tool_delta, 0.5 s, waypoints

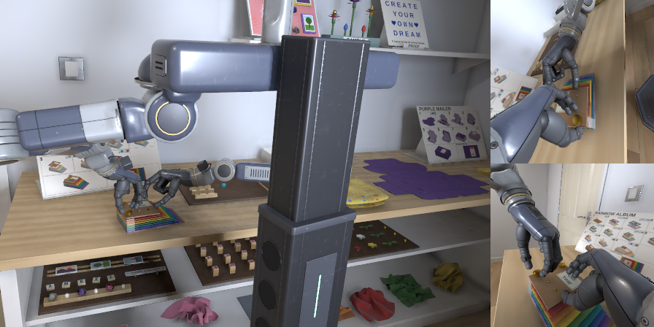R -250 486 1119, -58 73 -36, -80 -43 41, 31, tips 15 24 124, 24 70 125, 7 71 126, -10 40 66, -22 39 59. L -299 482 1046, 0 100 0, -49 0 -87, 30, tips 15 -24 124, 24 -69 125, 6 -69 125, -10 -40 66, -22 -39 60. Base. Camera 556, 2 30 95, 100 -6 0

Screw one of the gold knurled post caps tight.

R498498505501499500510t494490501i500500500m500500500r500500500l500500500 L501499500501500457501t500500500i500499500m500500500r500499500l500501499
